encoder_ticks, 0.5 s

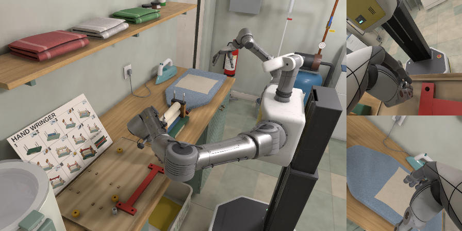R joints -15 83 55 127 91 -94 29, 412 -534 1106, 0 0 -100, 100 0 0, 104, tips 9 -10 133, 25 112 135, 7 113 135, -11 113 131. L joints 79 70 -74 106 135 -92 -100, 499 271 909, -5 -3 -100, 87 48 -5, 8, tips 16 -37 134, 26 -61 136, 7 -62 135, -11 -44 67. Torso joints 624. Base. Camera 164 1111 1747, 28 -79 -54, -93 -35 3
1878,2990,2675,3498,3087,978,2374,104,9,-10,133,25,112,135,7,113,135,-11,113,131,2945,2846,1207,3252,3589,1000,908,8,16,-37,134,26,-61,136,7,-62,135,-11,-44,67,624,0,0,2048

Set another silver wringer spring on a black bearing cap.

1879,2990,2675,3497,3087,978,2374,104,9,-10,133,25,112,135,7,113,135,-11,113,131,3047,2844,1229,3263,3671,1093,1138,0,18,-51,129,24,-53,133,7,-54,132,-11,-45,61,624,0,0,2048
